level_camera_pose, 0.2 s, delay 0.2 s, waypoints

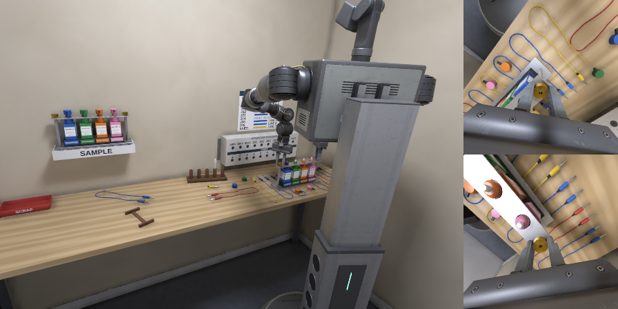R 581 516 1511, 0 100 0, -3 0 100, 26. L 314 516 1372, 0 100 0, -86 0 52, 26. Base. Camera 1477, 2 33 94, 100 -5 0
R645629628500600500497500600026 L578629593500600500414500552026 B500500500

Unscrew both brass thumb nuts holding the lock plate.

R645629628500600500463500593000 L579629593500600500402500519000
